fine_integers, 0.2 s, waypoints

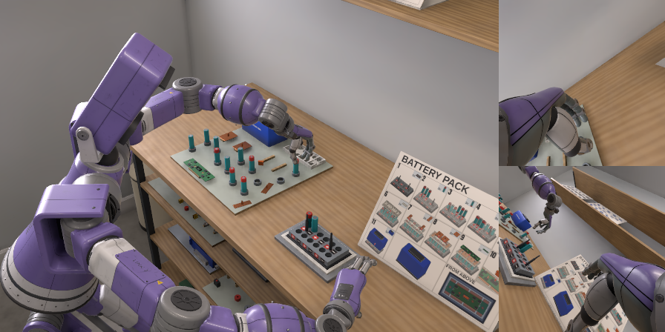R 657 -246 151, 56 48 -67, 21 71 68, 96, tips 15 -12 123, 21 106 124, 4 106 125, -13 107 122. L 608 323 137, -1 1 -100, -82 -57 0, 30, tips 15 -24 124, 24 -69 125, 6 -69 126, -10 -40 66. Base. Camera 367 -1087 1105, 4 82 -57, 100 -8 -3
65654,-24588,15140,5613,24412,8870,9600,1502,-1209,12305,2110,10570,12422,398,10638,12530,-1252,10677,12160,60842,32284,13710,-27786,14508,220,2982,1494,-2439,12447,2425,-6916,12533,643,-6927,12568,-987,-4037,6573,0,0,0

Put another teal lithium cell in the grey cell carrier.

65629,-24516,15190,5613,24411,8873,9600,1492,-1200,12307,2112,10562,12425,393,10631,12533,-1256,10666,12164,60695,40528,11129,-27489,15196,69,3035,1507,-2446,12449,2423,-6922,12531,641,-7002,12507,-992,-4080,6533,-4,7,1
